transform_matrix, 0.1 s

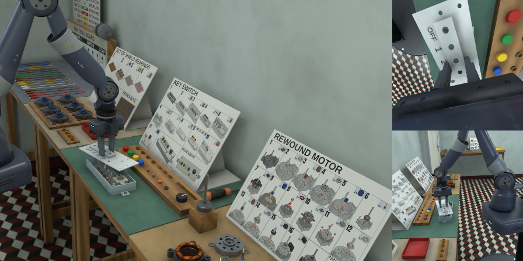R 397 -163 80, 0 0 -100, 100 0 0, 30. Base. Camera -453 -1259 747, 71 59 -38, 66 -75 8
matrix: -0.001 1.000 0.003 0.397 1.000 0.001 -0.001 -0.163 -0.001 0.003 -1.000 0.080; gripper: 0.030
base: 0.000 0.000 0.000

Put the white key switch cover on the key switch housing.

matrix: 0.189 0.982 0.002 0.386 0.982 -0.189 -0.001 -0.186 -0.001 0.002 -1.000 0.078; gripper: 0.021
